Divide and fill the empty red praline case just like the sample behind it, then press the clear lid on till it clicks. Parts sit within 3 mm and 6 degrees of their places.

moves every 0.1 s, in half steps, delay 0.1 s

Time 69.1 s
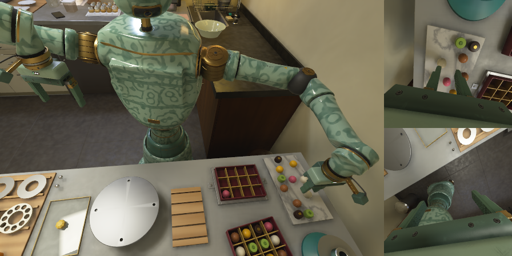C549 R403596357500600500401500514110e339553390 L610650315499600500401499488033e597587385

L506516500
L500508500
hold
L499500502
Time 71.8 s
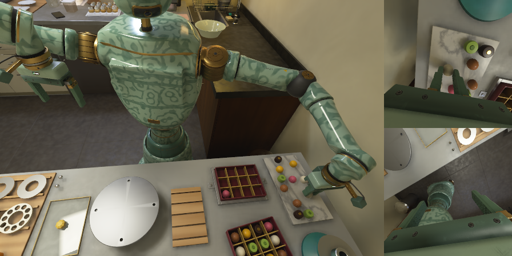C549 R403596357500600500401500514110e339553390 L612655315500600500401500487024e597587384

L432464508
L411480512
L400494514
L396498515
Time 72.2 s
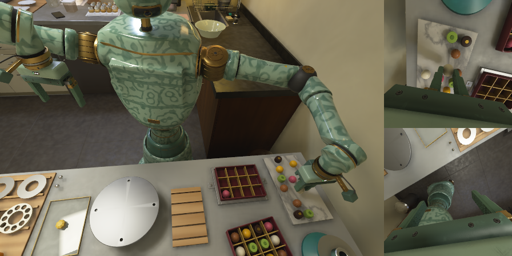C549 R403596357500600500401500514110e339553390 L596650316500600500401500487024e598585388

L396500513
L396500513
L394500513
L394500513
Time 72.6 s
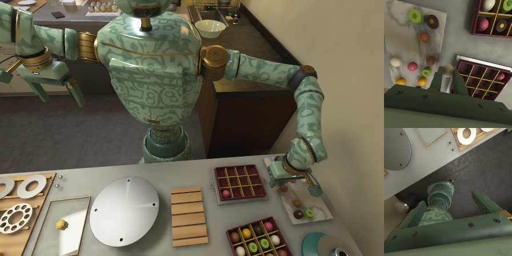C549 R403596357500600500401500514110e339553390 L574650319500600500401500487024e597586386

L396500513
L396500513e487508458
L396500515e483506452
L396498513
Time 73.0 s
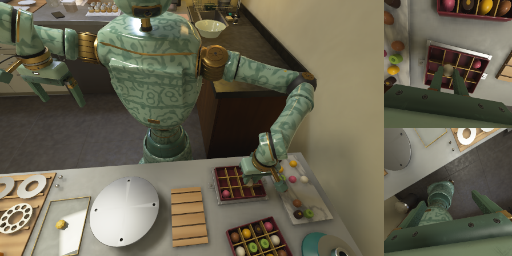C549 R403596357500600500401500514110e339553390 L554650321500600501401500487024e595588380

L416508511
L449526508
L475534504
L493528502
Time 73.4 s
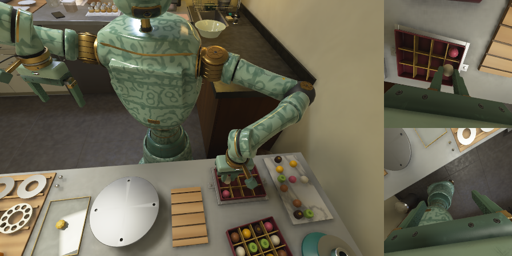C549 R403596357500600500401500514110e339554390 L536654323500600501401500487024e590592369

L498516499
L500508500
hold
hold
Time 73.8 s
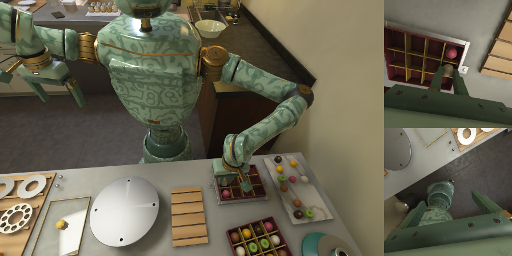C549 R403596357500600500401500514110e339554390 L536657323500600501401500487024e590593369

hold
hold
L500500500498500499510
hold
hold
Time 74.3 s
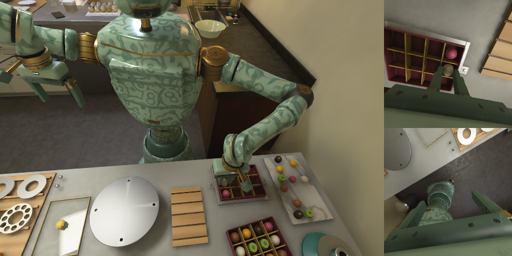C549 R403596357500600500401500514110e339554390 L536657323500600500401500487034e590593369

hold
L501492503
L504480501
L520472498
L547468497
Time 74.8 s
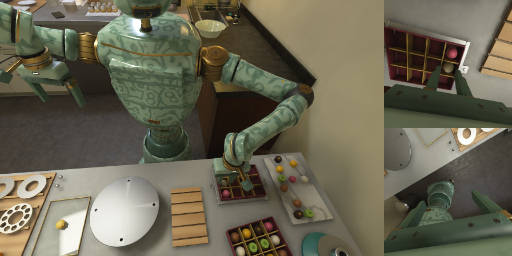C549 R403596357500600500401500514110e339554390 L537654323500600500401500487034e591591371

L575474498
L590488497
L599496494
L599500494
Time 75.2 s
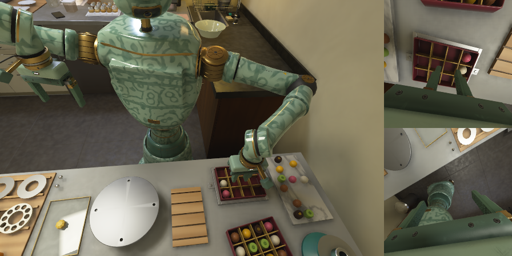C549 R403596357500600500401500514110e339554390 L553650322500600500401500487034e596588382

L599500494
L601500494
L601498494
L597498493
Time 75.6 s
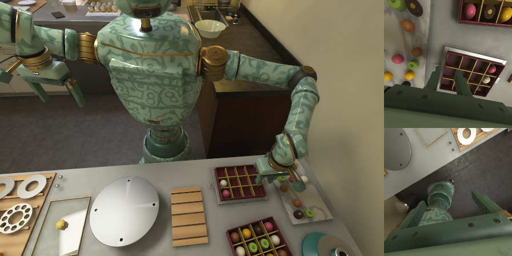C549 R403596357500600500401500514110e339554390 L572650321499600500401499487034e598586388

L586500496
L565506497
L539510496
L517514499
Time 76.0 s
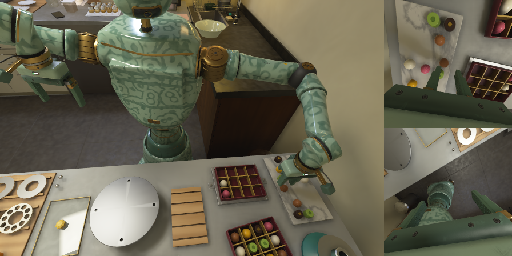C549 R403596357500600500401500514110e339554390 L592651320499600500401499487034e598585391

L504514501
L500508500500500500500
L500502500
hold
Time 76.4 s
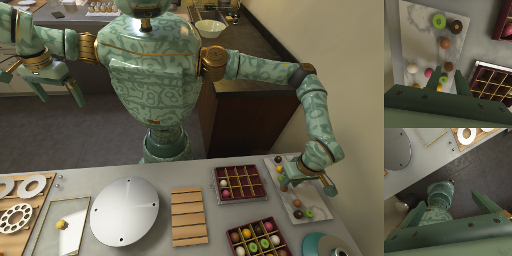C549 R403596357500600500401500514110e339554390 L593653320500600500401500487034e598585391

hold
hold
L500508500
L498516499
L498520499
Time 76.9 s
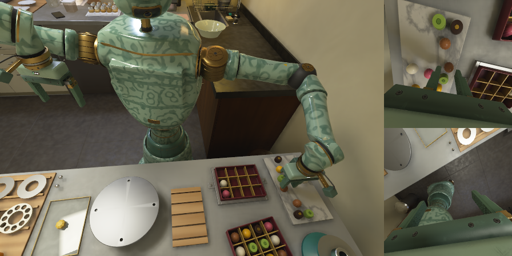C549 R403596357500600500401500514110e339554390 L593655320500600500401500487034e598585390

L500520500
L500518500
L497512501
hold
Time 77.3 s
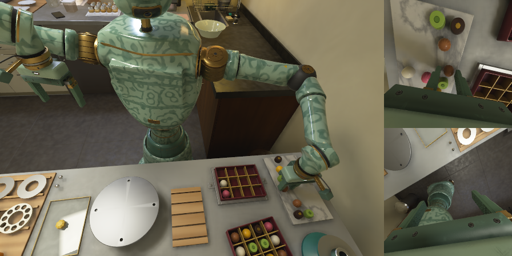C549 R403596357500600500401500514110e339554390 L593659320500600500401500487034e598586389

L500500500
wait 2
L499500502500500500497
hold
L499498502500500500497
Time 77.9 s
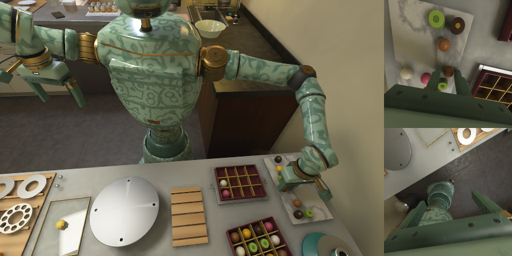C549 R403596357500600500401500514110e339554390 L593659320500600500401500487031e598586389

L500498500
L500498500500500500497
hold
hold
L497486501
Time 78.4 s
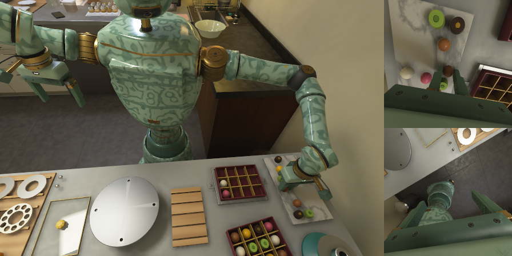C549 R403596357500600500401500514110e339554390 L593659320500600500401500487026e598586389

L493472502
L468460508
L440460515
L414472522
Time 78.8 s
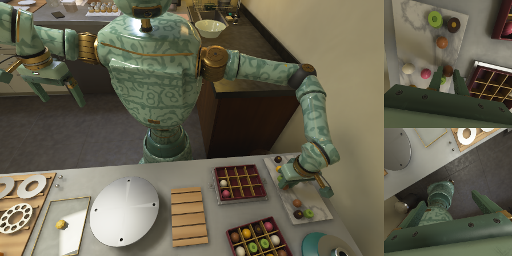C549 R403596357500600500401500514110e339554390 L588653321500600500401500487026e598585391

L399488525
L394498527
L394500527
L394500527
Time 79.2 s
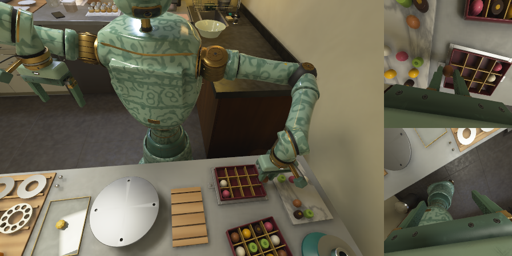C549 R403596357500600500401500514110e339554390 L569651325500600500401500487026e598585390

L391500528
L392500526e485512446
L399502525
L424512518
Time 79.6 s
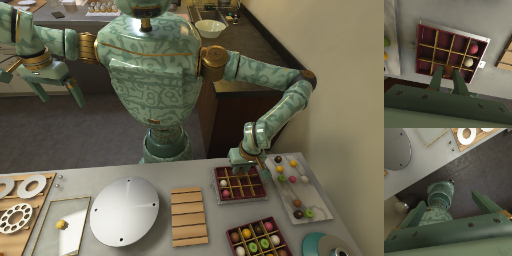C549 R403596357500600500401500514110e339553390 L543651331500600500401500487026e595588378

L455526514
L479526506
L493522502
L499514502
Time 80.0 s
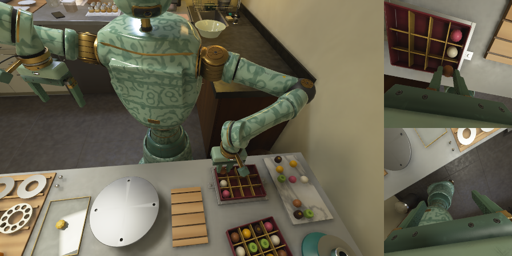C549 R403596357500600500401500514110e339554390 L535655333500600500401500487026e593591374

L500506500
hold
hold
hold
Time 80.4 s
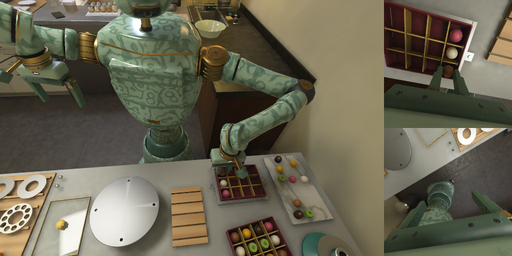C549 R403596357500600500401500514110e339553390 L534657333500600500401500487026e593591374

L499500502500500500507
hold
hold
hold
L502492501500502500500
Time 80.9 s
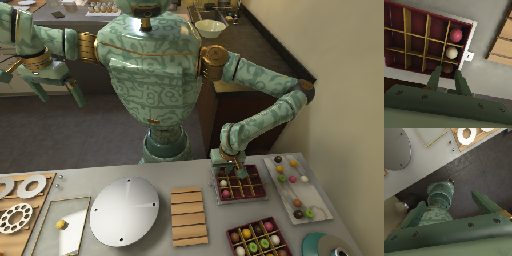C549 R403596357500600500401500514110e339554390 L534657333500600500401500487033e593591374

L504480499500504500500
L518470491500512500500
L537466477500522500500
L558474465500530500500
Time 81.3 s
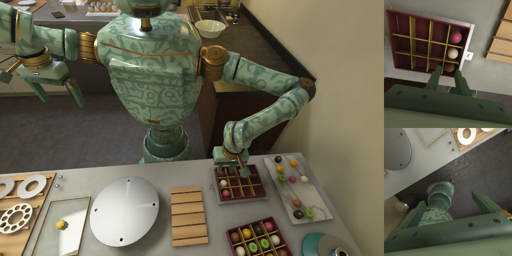C549 R403596357500600500401500514110e339554390 L539651331500600500400500497033e594589376

L571488459500536500500
L576496456500538500500
L577498454498538499500
L579498455498538499500
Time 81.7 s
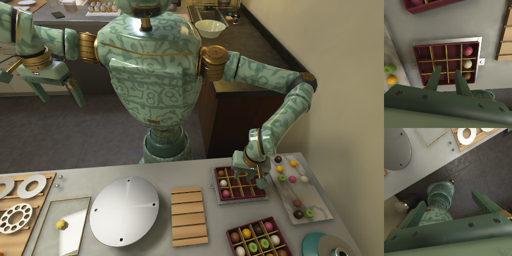C549 R403596357500600500401500514110e339554390 L554650322499600500403499524033e595588380

L579500455499538497500
L577500454499538497500
L575500454500538500500
L577498454500538500500
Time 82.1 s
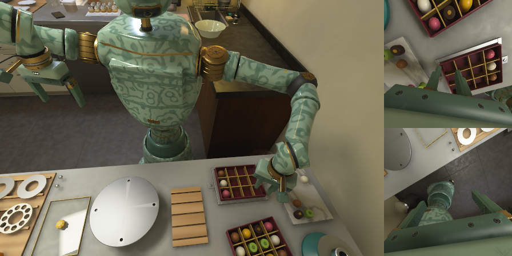C549 R403596357500600500401500514110e339554390 L569650313499600501412499547033e595588380

L577498454498538499500
L577500454499538497500
L577500454499538497500
L569500458498532499500
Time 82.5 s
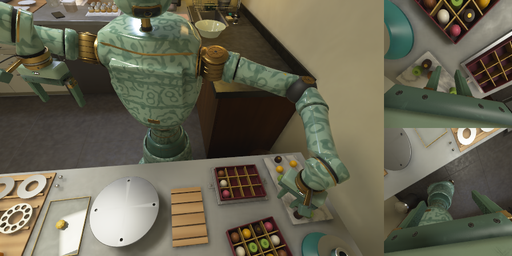C549 R403596357500600500401500514110e339554390 L588650302499600501431499572033e593589373

L558502467498524499500
L539508478499514497500
L519516487
L506516496
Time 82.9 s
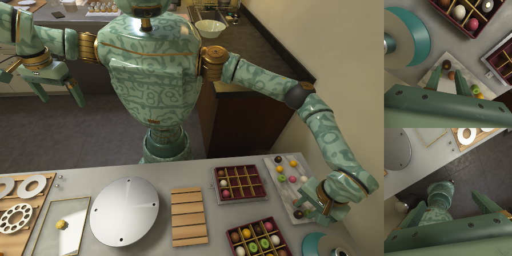C549 R403596357500600500401500514110e339554390 L597651297499600501440499580033e590590369

L500508500
L500502500
hold
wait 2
L498510499
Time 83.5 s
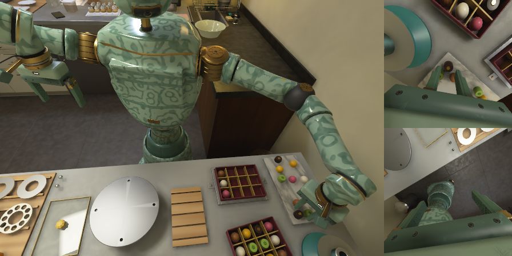C549 R403596357500600500401500514110e339554390 L597653297500600500440500580033e590590368

L498520499
L498522499
L500518500
hold
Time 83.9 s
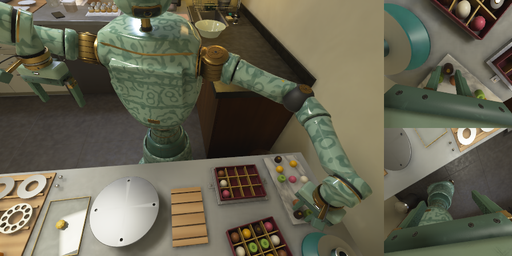C549 R403596357500600500401500514110e339554390 L597657297500600500440500580033e589592367

L500502500
hold
hold
L499498502500500500497
hold
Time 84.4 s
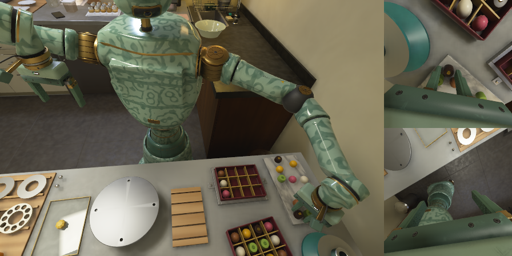C549 R403596357500600500401500514110e339554390 L597658296500600500440500580033e589592367

L501498503500500500497
hold
L500500500500500500497
hold
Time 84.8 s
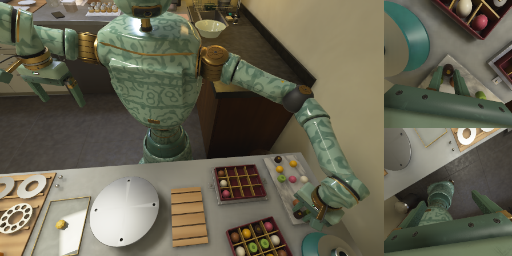C549 R403596357500600500401500514110e339554390 L597658297500600500440500580027e589592367

L500500500500500500497
hold
L499498502
L499488502500498500500
L495476502500494500500
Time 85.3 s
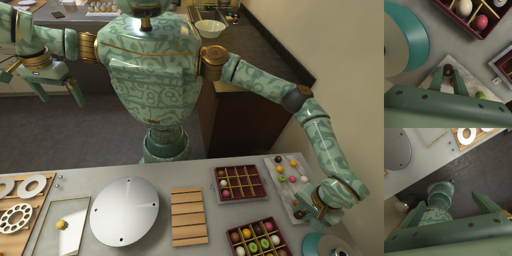C549 R403596357500600500401500514110e339554390 L597658297500600501440500580024e589592367

L481466506500484500500
L466462514500474500500
L451472519500466500500
L439484524500462500500
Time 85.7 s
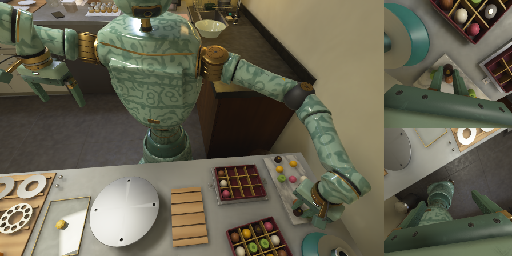C549 R403596357500600500401500514110e339553390 L592651298500600500428500570024e591590371

L434494526500462500500
L431496527500462500500
L431498527499462502500
L430500527501462503500e502494505
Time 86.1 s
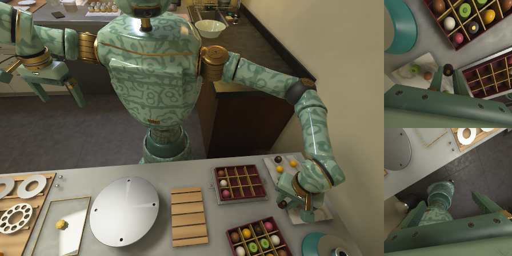C549 R403596357500600500401500514110e339553390 L579649303501600500413501550024e593589373

L432500525501462503500
L432500525500462500500
L432500525500462500500
L432500525501464503500
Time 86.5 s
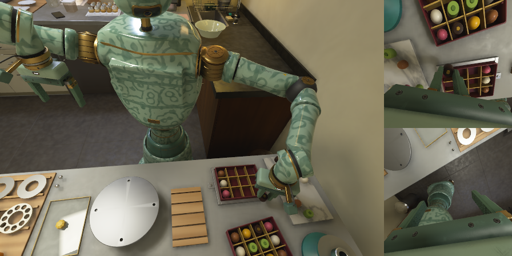C549 R403596357500600500401500514110e339553390 L563650309501600500402501520024e593589374

L432502525501464503500
L437508525500464500500
L456522517500472500500
L476534509501482503500
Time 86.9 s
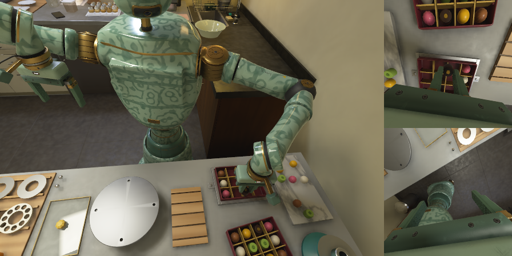C549 R403596357500600500401500514110e339553390 L550650313500600500400500496024e592590372

L490534503
L499526502500498500500
L499514502
hold
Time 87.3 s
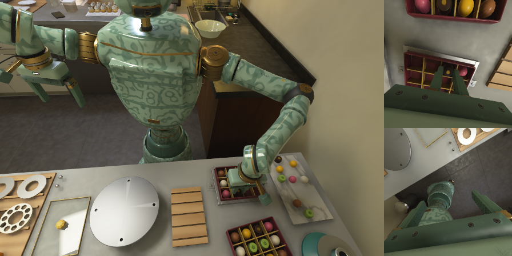C549 R403596357500600500401500514110e339553390 L547657314500600500401500488024e591592371

L500500500
hold
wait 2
L500498500500500500509
hold
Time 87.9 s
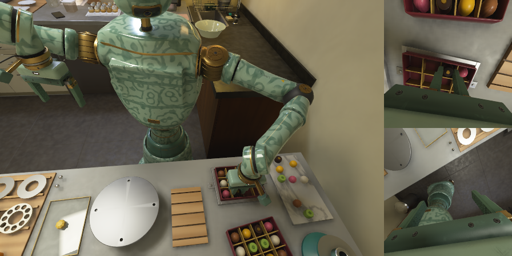C549 R403596357500600500401500514110e339553390 L547658314500600500401500488025e591593370

hold
hold
L501492503
L503480503
L519470506
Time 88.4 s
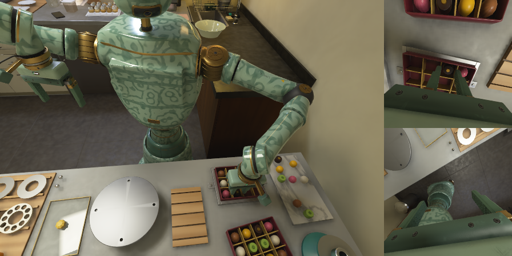C549 R403596357500600500401500514110e339553390 L547657314500600500401500488033e591592371

L545464516
L573470523
L591482529
L599494532
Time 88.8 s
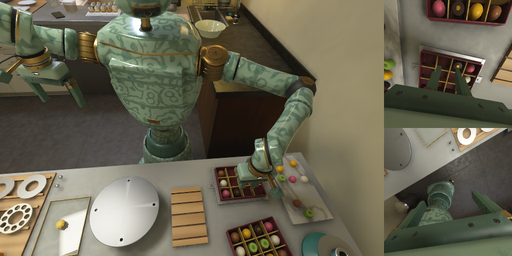C549 R403596357500600500401500514110e339553390 L559650318500600500401500488033e596588382

L599500532
L599500532
L599500532
L586500527e507492541
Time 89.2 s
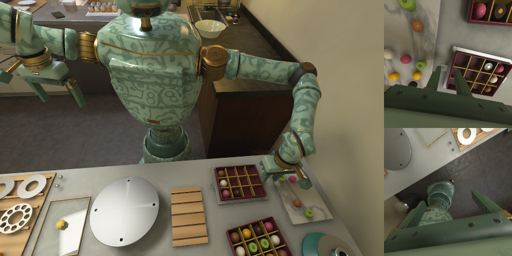C549 R403596357500600500401500514110e339553390 L580650325499600500401499488033e599583395

L567504521e503498528
L542508512
L519514506
L506514502
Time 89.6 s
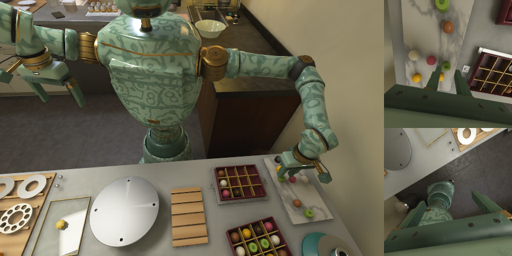C549 R403596357500600500401500514110e339554390 L592651329499600500401499488033e600582399

L499508502
hold
L500500500
hold
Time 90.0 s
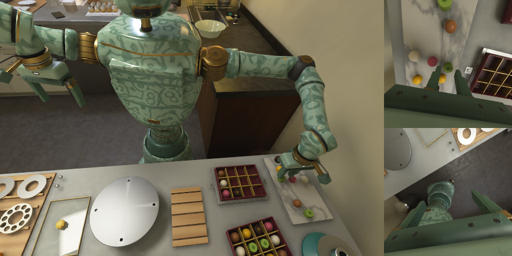C549 R403596357500600500401500514110e339554390 L593653329500600500401500488033e600583399

hold
hold
L499510502
L500520500
L502520501
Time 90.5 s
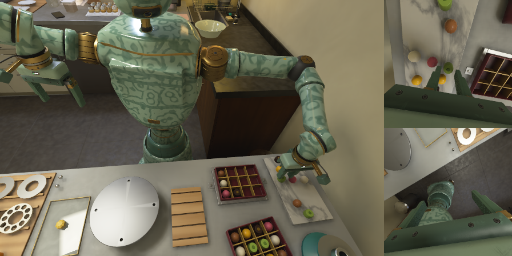C549 R403596357500600500401500514110e339554390 L593655329500600500401500488033e600583399

L502516501
L499508502
hold
hold
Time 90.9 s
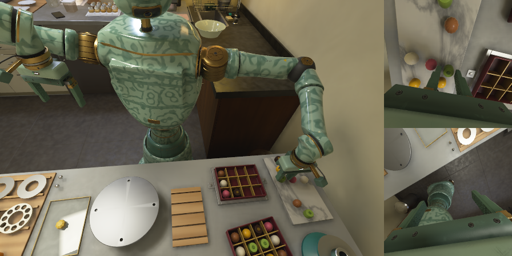C549 R403596357500600500401500514110e339554390 L593658329500600500401500488033e599583398

hold
L500498500500500500497
hold
L500500500500500500497
hold
